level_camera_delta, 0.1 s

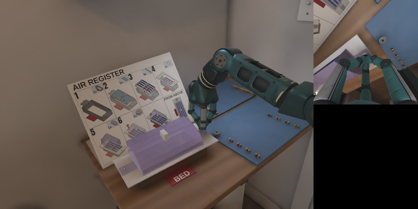R 102 440 609, -4 100 -2, 80 2 -59, 0, tips 0 -6 151, 5 3 151, -5 3 152. Base. Camera 525, -6 49 87, 99 12 0

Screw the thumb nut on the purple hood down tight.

R499496499500478500541t500527481i467481469m534480468 B500500500
